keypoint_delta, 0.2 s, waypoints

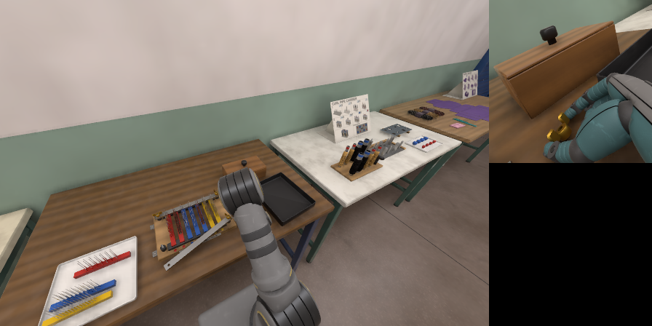R -25 639 557, -76 43 50, 55 0 84, 21, tips 13 15 105, 12 61 106, 6 37 57. Base. Head -26 38. Camera 652, 0 62 78, 100 0 0

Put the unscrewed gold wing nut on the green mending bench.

R500498501497499496502499503t500497500i500502500m500500500 B500500500
